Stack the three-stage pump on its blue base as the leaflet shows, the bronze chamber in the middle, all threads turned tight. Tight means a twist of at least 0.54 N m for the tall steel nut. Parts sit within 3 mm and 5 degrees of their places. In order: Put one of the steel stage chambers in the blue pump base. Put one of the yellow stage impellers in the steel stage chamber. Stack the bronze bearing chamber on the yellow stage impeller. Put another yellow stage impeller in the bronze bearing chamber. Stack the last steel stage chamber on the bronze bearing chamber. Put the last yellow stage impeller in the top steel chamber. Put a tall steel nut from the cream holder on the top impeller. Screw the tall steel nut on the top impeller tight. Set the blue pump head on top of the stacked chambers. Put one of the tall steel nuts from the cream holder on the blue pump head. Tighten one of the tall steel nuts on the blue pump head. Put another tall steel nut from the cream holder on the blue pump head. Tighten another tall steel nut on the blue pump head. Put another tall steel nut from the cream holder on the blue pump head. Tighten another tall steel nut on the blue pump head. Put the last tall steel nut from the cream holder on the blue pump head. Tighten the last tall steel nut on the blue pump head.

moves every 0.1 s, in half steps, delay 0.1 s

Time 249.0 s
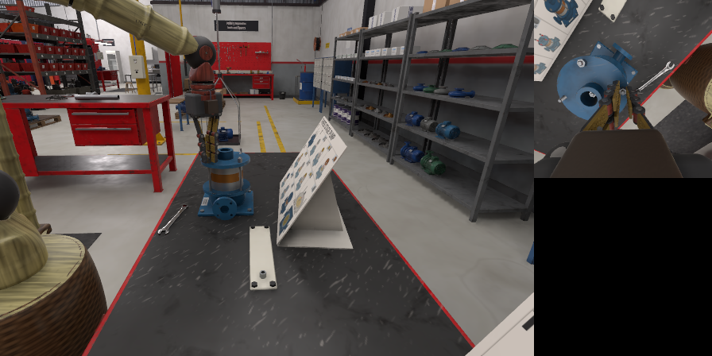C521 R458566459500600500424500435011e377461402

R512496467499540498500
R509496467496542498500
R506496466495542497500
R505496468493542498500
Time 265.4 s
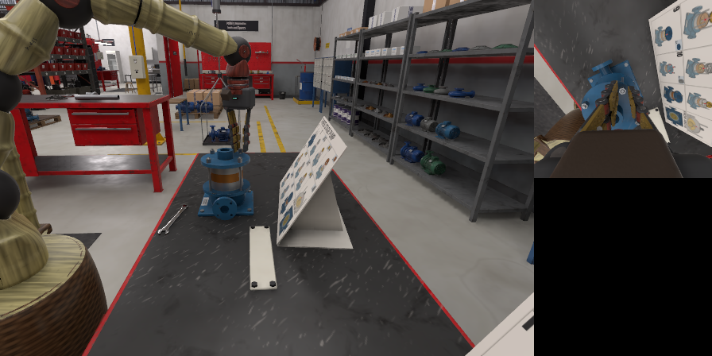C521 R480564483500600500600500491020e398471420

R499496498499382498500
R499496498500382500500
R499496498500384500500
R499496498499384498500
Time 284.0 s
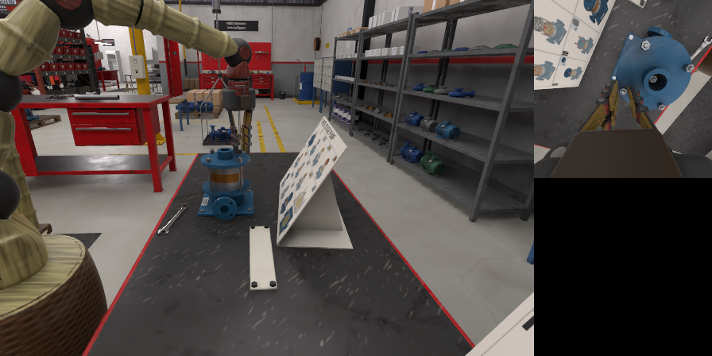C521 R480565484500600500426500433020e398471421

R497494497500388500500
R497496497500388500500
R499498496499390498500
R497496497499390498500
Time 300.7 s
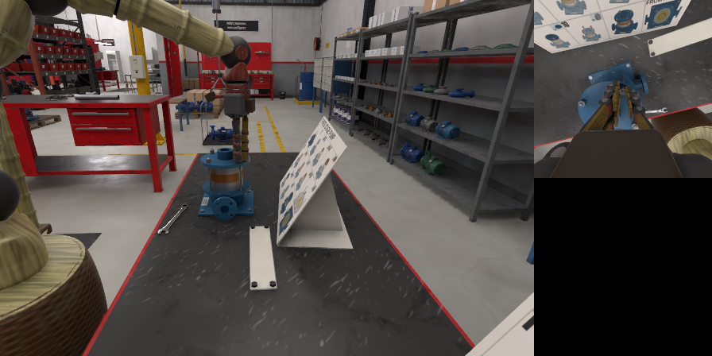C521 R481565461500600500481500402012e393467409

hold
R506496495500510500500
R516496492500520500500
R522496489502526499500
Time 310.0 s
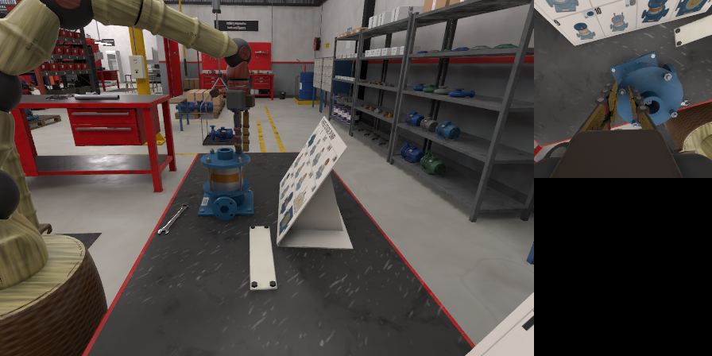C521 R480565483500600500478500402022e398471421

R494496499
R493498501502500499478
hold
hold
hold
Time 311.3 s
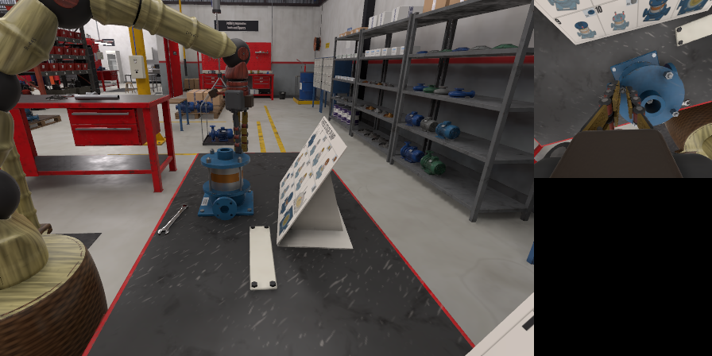C521 R479565484500600501478501402012e397471420

R518496490500522500500
R525496487500528500500
R529496484500528497500
R527496483498520494500
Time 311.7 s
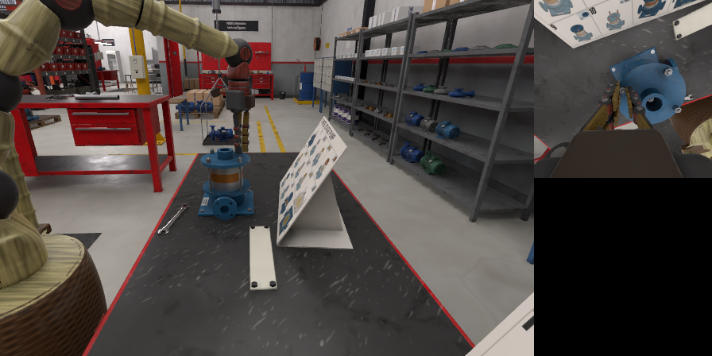C521 R479565484497600501468500405012e400472421

R526496484
hold
hold
R526496484498506491500
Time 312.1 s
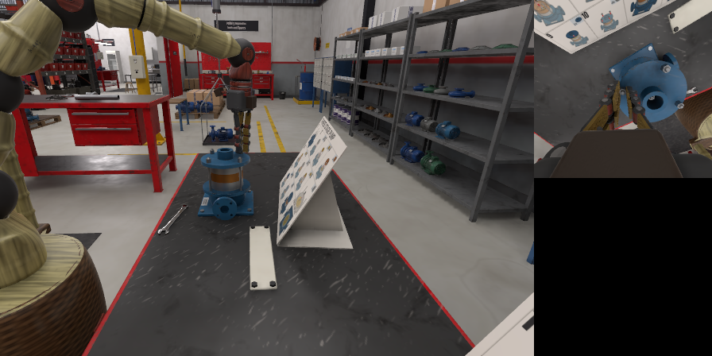C521 R480565483496600501461500408011e401473421

R527496483498510491500
R529496482
hold
hold
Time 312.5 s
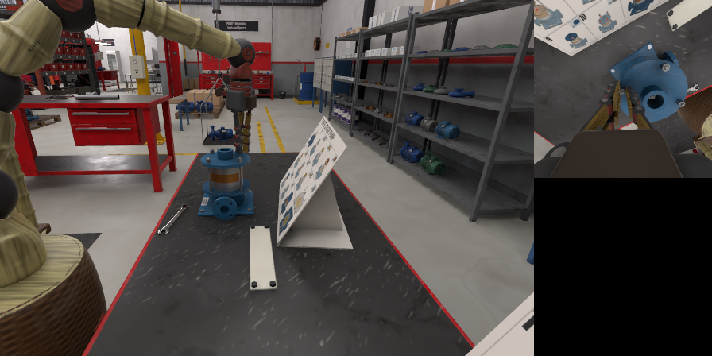C521 R480565483496600502457500410011e401472421

R529496482497506490500
R529496482495510491500
R529496482495508491500
hold
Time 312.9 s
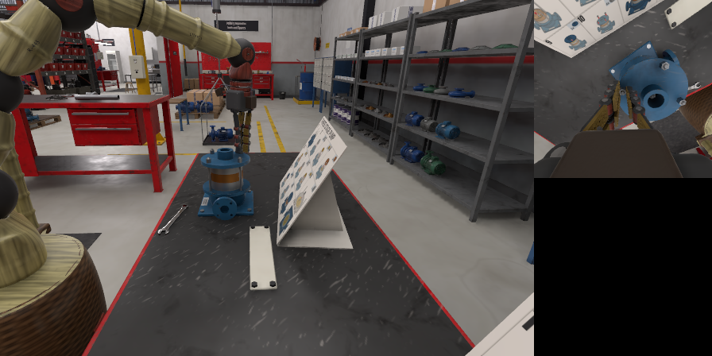C521 R480565483496600502453500412011e401472421

hold
R528496480497506490500
R529496479497510490500
R529496479495510491500
hold
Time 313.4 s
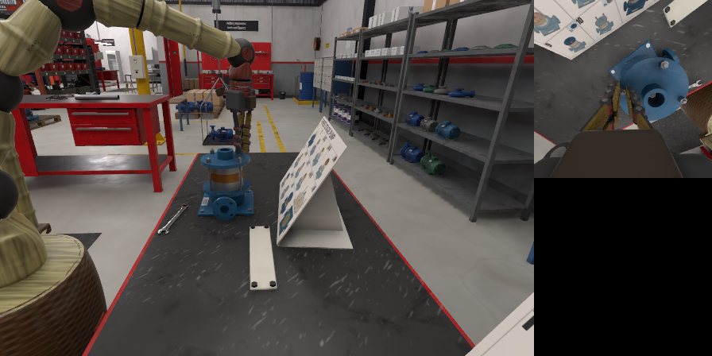C521 R480565483496600502450500413011e401472420

R528496480495502491500
hold
R523496481
R510496490
R494496499495502491510
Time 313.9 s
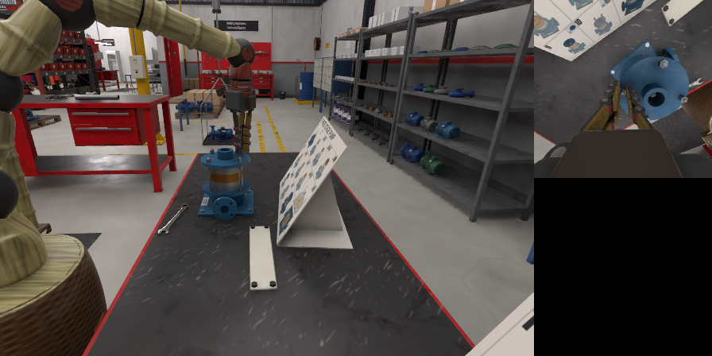C521 R480565483497600502449500414011e401472420

R493496501496500493508
hold
hold
R493496501
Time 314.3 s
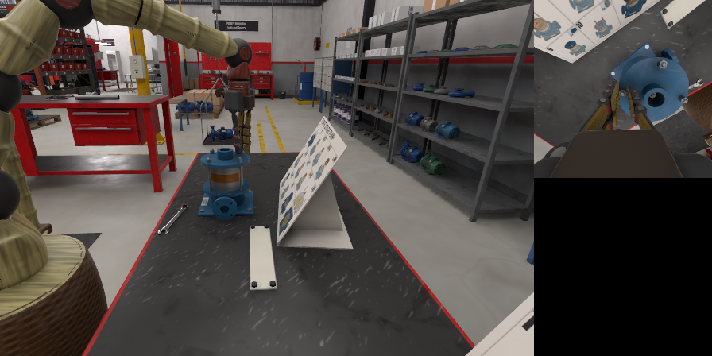C521 R480565483500600501449500414019e398471420

hold
hold
hold
hold
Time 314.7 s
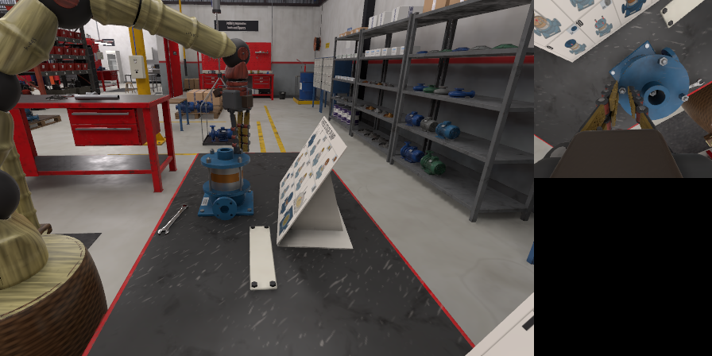C521 R479565484500600500449500414020e398471420

R500496497500466500500
R500494497500436500480
R499496498500450500500
R497496497
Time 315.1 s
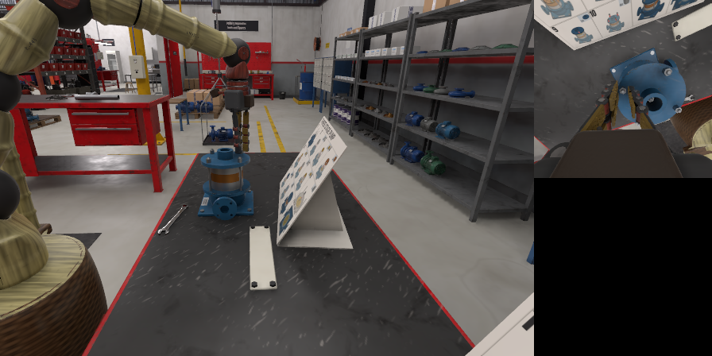C521 R479565484500600500475500403020e398471420

hold
R499496498500500500500
R499496498
hold
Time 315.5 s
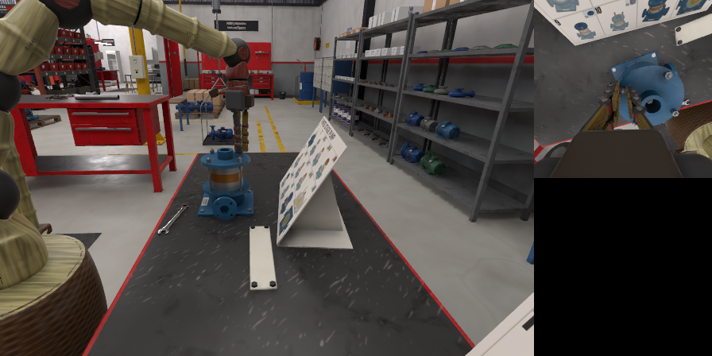C521 R479565484500600500478500403013e398471420

hold
hold
hold
R500496497500502500500
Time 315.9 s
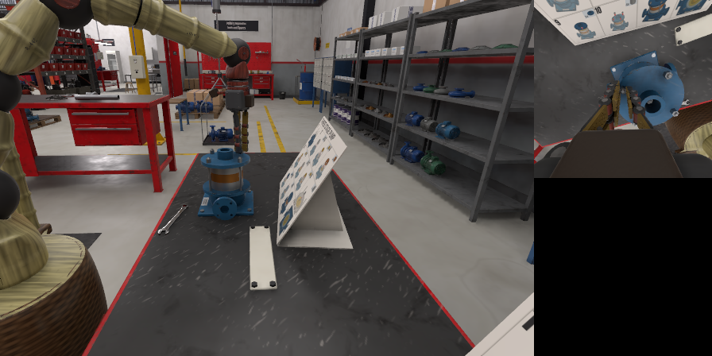C521 R479565484500600500478500403012e398471421

R509496495500510500500
R520496489500522500500
R527496486502528499500
R530496483502528496500
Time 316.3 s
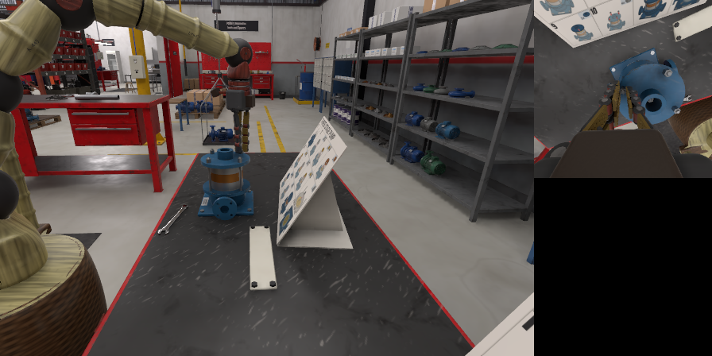C521 R479565484498600500470499405012e399472421

R529496484499520493500
hold
hold
R530496483498508491500
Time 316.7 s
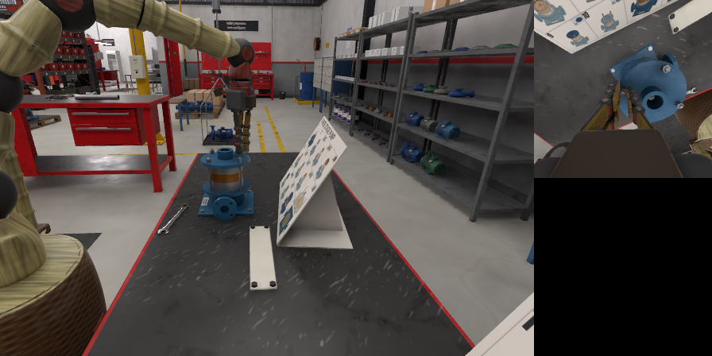C521 R480565483497600501461500408011e401473421

R533496481498512491500
R533496481498512491500
hold
hold
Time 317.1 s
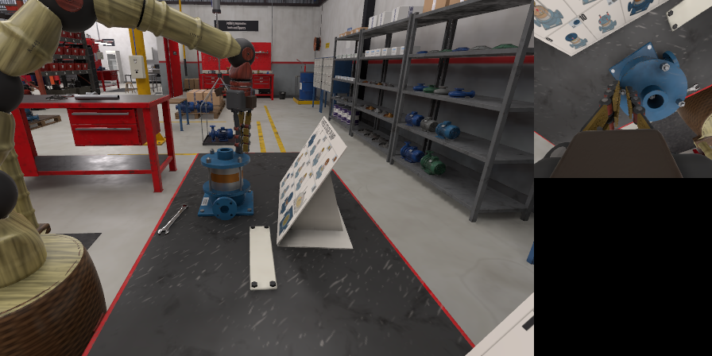C521 R480565483496600502456500410012e401473421

hold
R530496480495506491500
R530496480495510491500
hold
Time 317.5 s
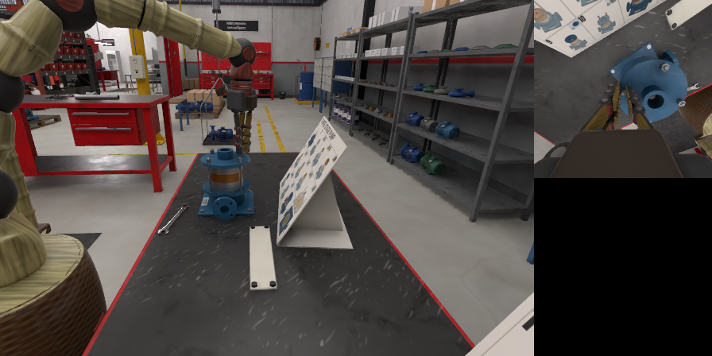C521 R480565483496600502454500411012e401473421

hold
R531496477497508490500
R531496477497512490500
hold
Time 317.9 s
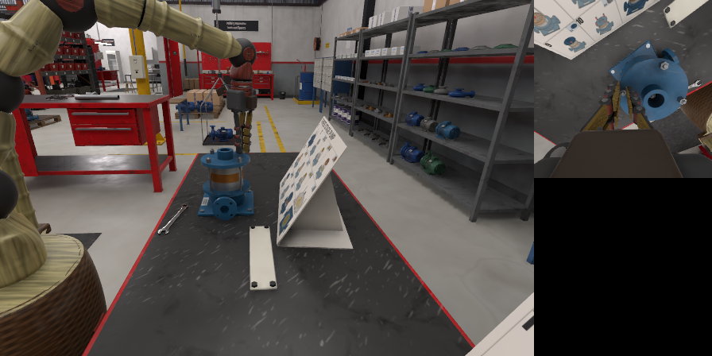C521 R480565483496600502451500413012e402473421

hold
R511496491
R493496501495504491510
R490496503496504493508
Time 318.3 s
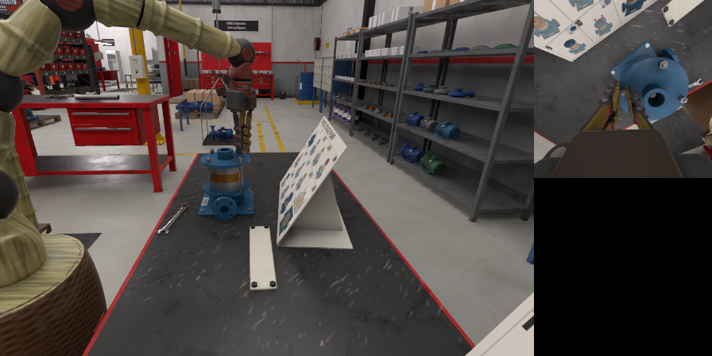C521 R480565483497600502449500414012e401472420

hold
hold
R494496499497500497500
hold
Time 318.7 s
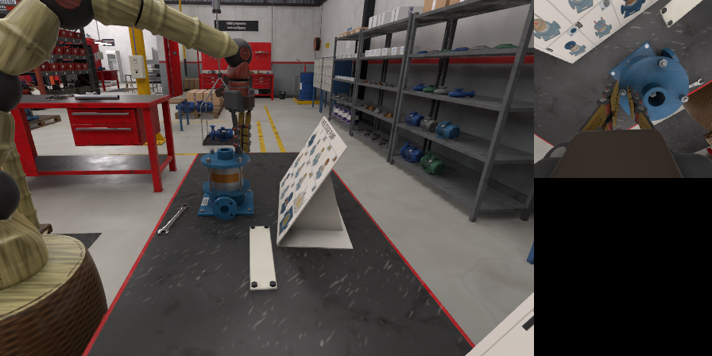C521 R480565483499600501448500415020e398471420

hold
hold
hold
R496496498500466500500
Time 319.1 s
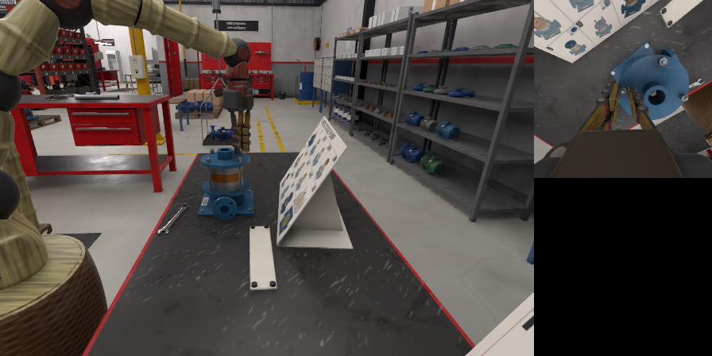C521 R479565484500600500448500415020e398471421

R496496498500436500480
R496498498500450500500
R497498497500480500500
hold
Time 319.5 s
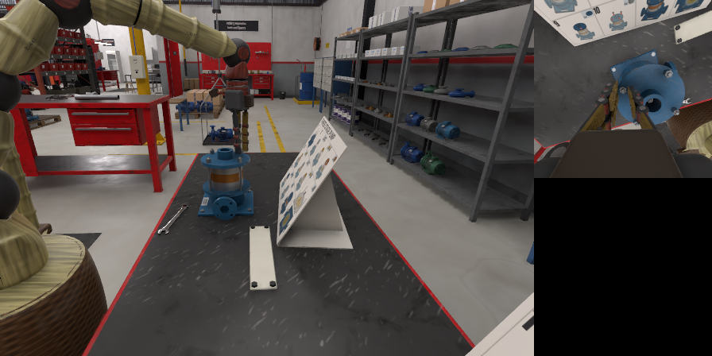C521 R479565484500600500477500403020e398471421

hold
hold
hold
hold
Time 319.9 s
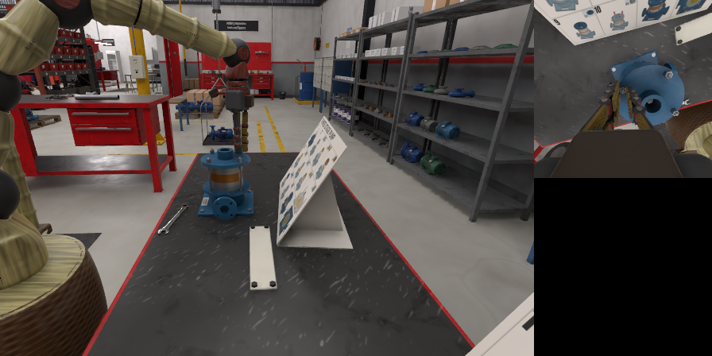C521 R479565484500600500477500403012e398471421

hold
hold
R500496497500502500500
R511496494502512499500
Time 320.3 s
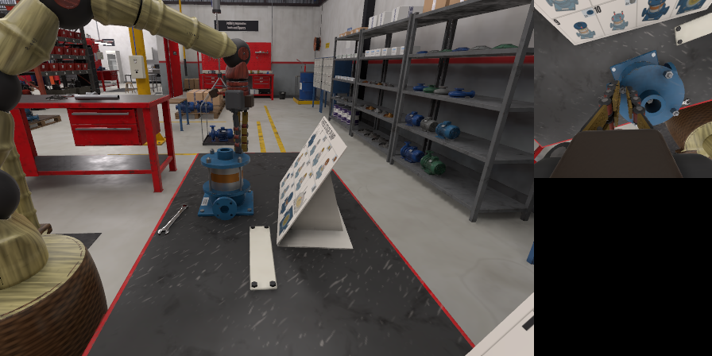C521 R479565484500600500477500403012e398471421

R521496491502522499500
R529496484502528499500
R534496482500528497500
R532496482498520494500
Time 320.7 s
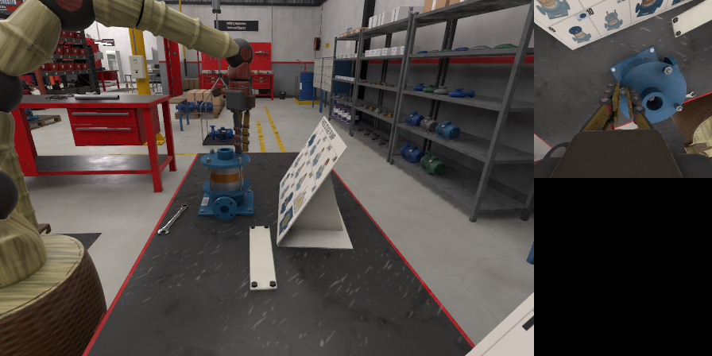C521 R479565483497600501465500406012e400472421

hold
hold
R530496483498506491500
R532496482498510491500
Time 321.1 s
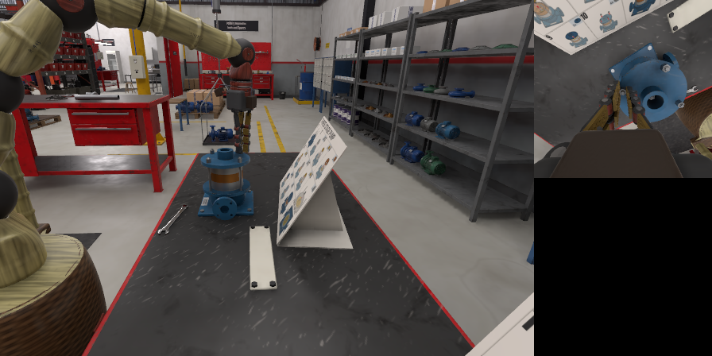C521 R480565483496600501459499409011e401473421

R533496481
hold
hold
hold
R532494479497506490500
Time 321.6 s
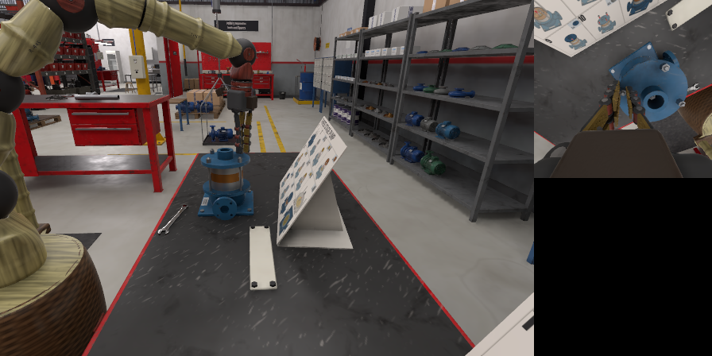C521 R480565483495600502456500410012e402473421

R532494479497512490500
hold
R532494479
hold
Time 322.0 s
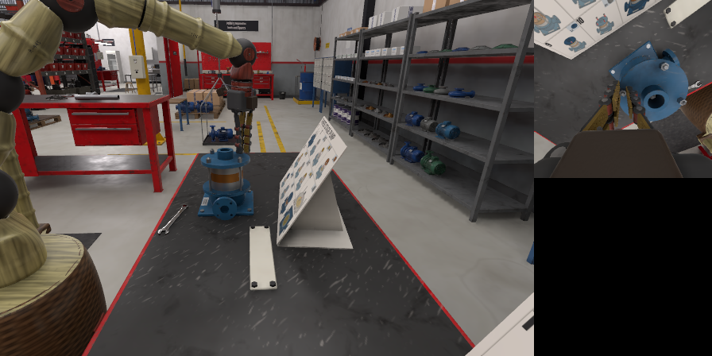C521 R480565483496600502452500412012e402473420

hold
R532494476494508489500
R532494476494512489500
hold
hold
